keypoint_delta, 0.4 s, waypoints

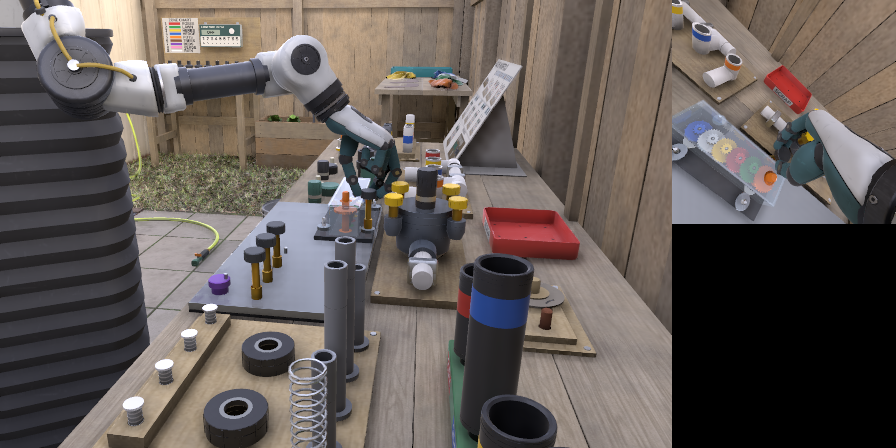R 53 231 840, 1 100 1, 100 -1 1, 16, tips 10 30 123, 25 56 124, 9 66 127, -10 42 56, -22 42 51. Base. Camera 326, 0 33 94, 100 0 0

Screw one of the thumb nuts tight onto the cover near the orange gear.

R500500499475499499523500499t502489500i501518500m499509499r500498505l500499504 B500500500
